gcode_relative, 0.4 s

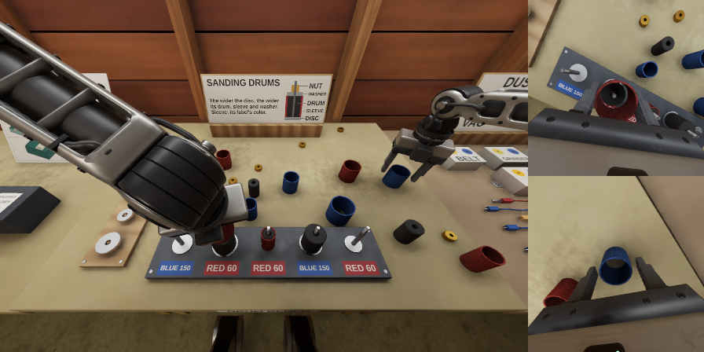R 482 -401 887, 0 0 -100, -50 -87 0, 68. L 288 90 954, 35 9 -93, 26 -97 0, 57. Base. Head 0 47. Camera 120 0 1259, 68 0 -73, 0 -100 0

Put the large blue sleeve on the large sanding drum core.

T1 G91 G1 X0.5 Y0.1 Z-10.4 A0.0 B0.1 C0.0 S47.5
T2 G91 G1 X-0.5 Y-0.1 Z-32.4 A0.0 B0.0 C0.0 S54.3
